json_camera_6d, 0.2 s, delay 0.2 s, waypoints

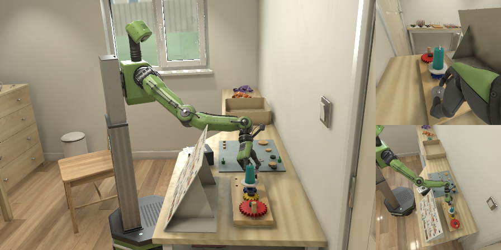R 292 205 1385, 44 90 1, -64 32 -70, 18, tips 17 23 107, 17 69 109, 6 45 63, -10 43 56. Base. Camera 737, -6 -94 -32
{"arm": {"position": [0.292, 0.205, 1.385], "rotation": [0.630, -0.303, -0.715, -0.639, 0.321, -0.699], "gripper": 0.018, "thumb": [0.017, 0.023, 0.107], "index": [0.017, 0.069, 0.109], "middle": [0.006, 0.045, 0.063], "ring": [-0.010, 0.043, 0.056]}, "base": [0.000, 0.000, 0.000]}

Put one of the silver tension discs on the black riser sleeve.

{"arm": {"position": [0.293, 0.212, 1.388], "rotation": [0.630, -0.303, -0.715, -0.640, 0.320, -0.699], "gripper": 0.003, "thumb": [0.017, 0.027, 0.105], "index": [0.019, 0.062, 0.106], "middle": [0.006, 0.045, 0.063], "ring": [-0.010, 0.043, 0.056]}, "base": [0.000, 0.000, 0.000]}
